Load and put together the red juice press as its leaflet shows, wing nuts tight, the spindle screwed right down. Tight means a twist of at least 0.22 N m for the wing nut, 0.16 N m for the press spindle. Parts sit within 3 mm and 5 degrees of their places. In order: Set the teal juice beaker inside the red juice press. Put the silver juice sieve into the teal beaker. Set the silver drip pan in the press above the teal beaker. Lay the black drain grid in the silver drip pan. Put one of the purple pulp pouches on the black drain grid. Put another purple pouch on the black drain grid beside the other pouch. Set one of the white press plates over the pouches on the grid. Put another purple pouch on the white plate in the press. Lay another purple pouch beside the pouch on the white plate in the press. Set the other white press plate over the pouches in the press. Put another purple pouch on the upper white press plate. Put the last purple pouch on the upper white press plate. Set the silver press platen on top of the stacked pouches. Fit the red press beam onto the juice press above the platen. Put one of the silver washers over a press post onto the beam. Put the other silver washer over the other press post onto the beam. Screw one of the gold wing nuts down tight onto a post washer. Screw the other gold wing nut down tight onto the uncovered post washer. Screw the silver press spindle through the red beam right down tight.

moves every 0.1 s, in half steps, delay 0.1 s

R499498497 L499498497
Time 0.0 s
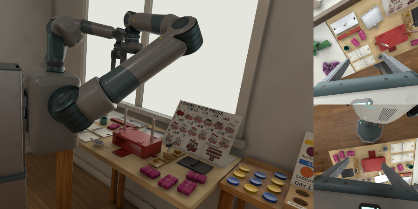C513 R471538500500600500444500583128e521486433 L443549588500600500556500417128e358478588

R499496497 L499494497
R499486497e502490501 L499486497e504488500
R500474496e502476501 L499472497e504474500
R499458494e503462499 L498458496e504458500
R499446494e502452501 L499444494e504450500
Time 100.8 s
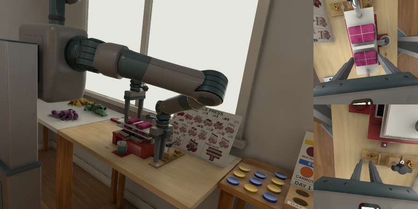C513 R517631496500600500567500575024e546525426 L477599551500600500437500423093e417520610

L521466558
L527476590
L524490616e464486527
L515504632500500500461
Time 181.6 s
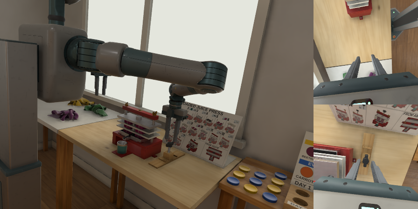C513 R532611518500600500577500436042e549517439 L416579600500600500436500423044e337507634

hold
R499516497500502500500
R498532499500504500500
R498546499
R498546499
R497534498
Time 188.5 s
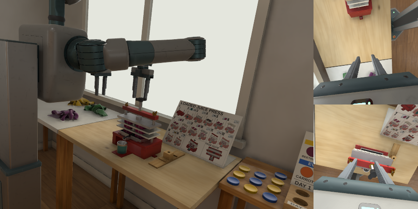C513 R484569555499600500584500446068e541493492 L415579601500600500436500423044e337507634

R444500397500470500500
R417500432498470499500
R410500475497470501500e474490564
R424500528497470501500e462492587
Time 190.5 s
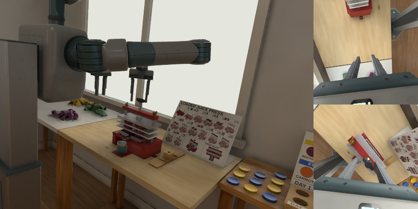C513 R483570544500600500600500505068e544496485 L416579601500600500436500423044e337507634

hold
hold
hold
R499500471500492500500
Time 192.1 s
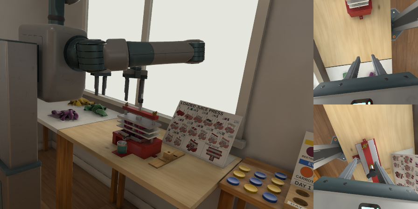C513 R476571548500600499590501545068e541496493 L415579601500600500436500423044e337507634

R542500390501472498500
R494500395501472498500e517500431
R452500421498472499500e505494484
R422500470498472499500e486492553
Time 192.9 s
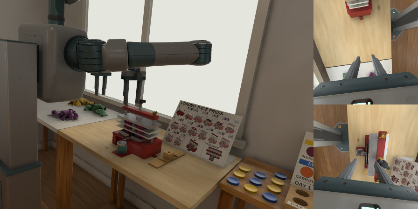C513 R473571532501600500570499571068e543496486 L416579600500600500436500423044e337507634

R551500562502472501500e504514493
R590500518502472501500e525516438
R609500476502472501500
R599500435502472501500
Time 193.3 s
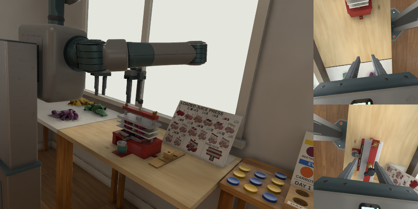C513 R478572543500600499558501582068e542497489 L415579601500600500436500423044e337507634

R570500409501472498500
R517500405501470498500
R468500419499470497500
R424500455498472499500e491492537
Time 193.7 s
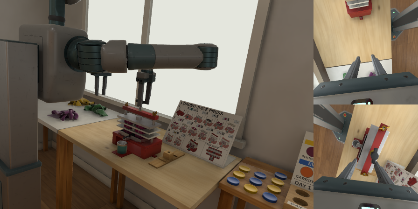C513 R490572532500600500543500590068e548500470 L416579600500600500436500423044e337507634

R403500497498472499500
R412500540498472499500
R440500566499470502500
R493500580499470502500
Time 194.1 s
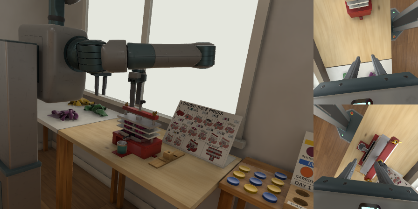C513 R478572528501600500528500596068e546498479 L416579600500600500436500423044e337507634

R545502575501470503500
R591502540502472501500e515510453
R609502506503472499500
R564500502501472498500
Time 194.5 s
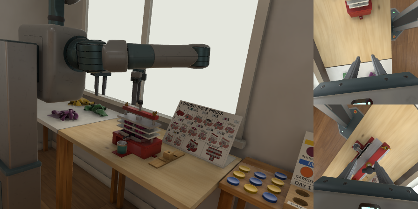C513 R481573541500600499511501599068e544500484 L415579601500600500436500423044e337507634

R505500515501474498500
R475498522501480498500
R475498517
hold
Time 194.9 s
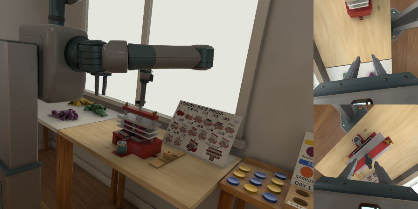C513 R488573542500600500497500600068e545501481 L416579600500600500436500423044e337507633

hold
hold
hold
hold
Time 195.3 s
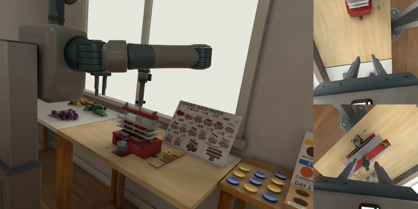C513 R486573543500600500495500600068e545501483 L415579601500600500436500423044e337507634

R498500499
R497500501
hold
hold
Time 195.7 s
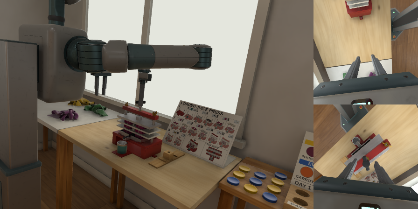C513 R486573543500600500495500600068e545501483 L416579601500600500436500423044e337507634

hold
R499498497500500500460
R499498497500500500460
R499498497500500500460
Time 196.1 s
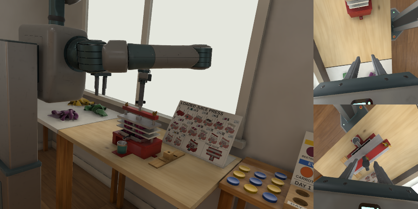C513 R486573543500600500495500600047e545501483 L416579601500600500436500423044e337507634

R499498497500500500468
hold
hold
R499498497500508500500
R499498497500542500500
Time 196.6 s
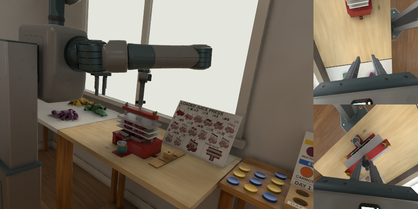C513 R486573544500600500495500600027e545501483 L415579601500600500436500423044e337507634

R499498497500582500500
R499500497500610500500e499492502
R499500497500624500500
R499500497500630500500
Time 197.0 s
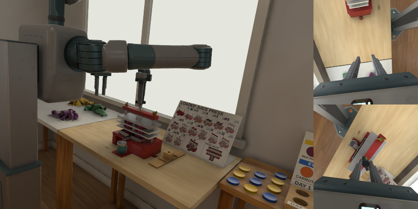C513 R486573544500600500530500595026e545500483 L416579601500600500436500423044e337507634

R499500497500632500500
R499500497500632500500e501494498
R499500497500630500500
R499498497500630500500
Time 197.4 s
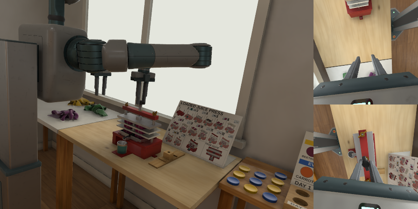C513 R486573543500600500587500550026e545499483 L415579601500600500436500423044e337507634

R499498497500626500500e497488501
R501498498500602500500
R501498498500574500500
R501498498500552500500
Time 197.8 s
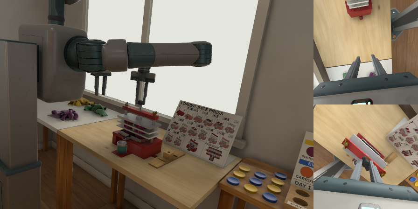C513 R486573543500600500599500483026e545497483 L415579601500600500436500423044e337507634

R501498498500540500500
R501498498500530500500
R501498498500522500500
R499498497500496500500
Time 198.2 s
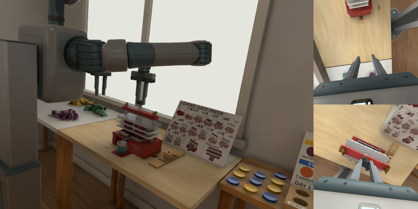C513 R486573543500600500591500458027e544497483 L415579601500600500436500423044e337507634

hold
hold
hold
hold
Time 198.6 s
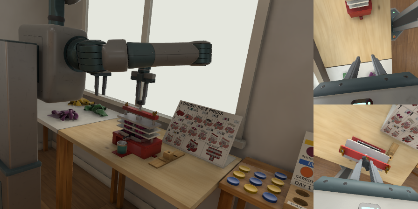C513 R486573543500600500591500458026e545497483 L416579601500600500436500423044e337508634

R499498497500496500515
hold
hold
hold
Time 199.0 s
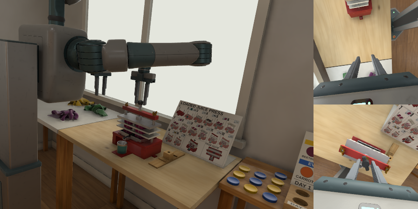C513 R486573543500600499592500460041e545497483 L416579601500600500436500423044e337507634

R499494497
R499478497
R499460497
R501448491
